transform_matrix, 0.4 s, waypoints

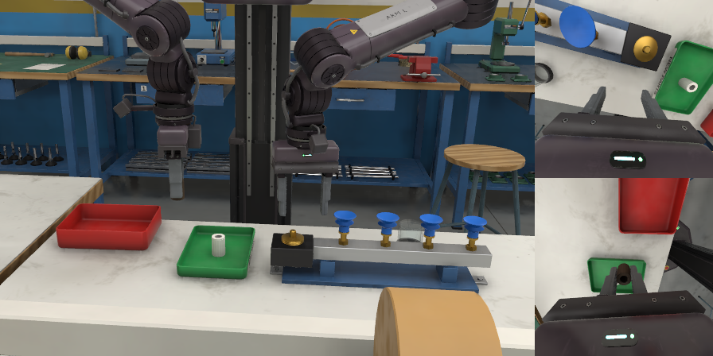R 372 -116 123, 0 0 -100, -99 -14 0, 23. L 360 111 89, 1 0 -100, 15 -99 0, 64. Base. Camera 1301 107 475, -94 -6 -33, -7 100 1
right matrix: 0.136 -0.991 0.001 0.372 -0.991 -0.136 0.000 -0.116 0.000 -0.001 -1.000 0.123; gripper: 0.023
left matrix: 0.988 0.153 0.005 0.360 0.153 -0.988 0.002 0.111 0.006 -0.001 -1.000 0.089; gripper: 0.064
base: 0.000 0.000 0.000

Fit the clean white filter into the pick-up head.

right matrix: 0.135 -0.991 -0.001 0.323 -0.991 -0.135 0.001 -0.270 -0.001 0.001 -1.000 0.105; gripper: 0.013
left matrix: 1.000 0.026 -0.001 0.387 0.026 -1.000 0.001 -0.038 0.000 -0.001 -1.000 0.077
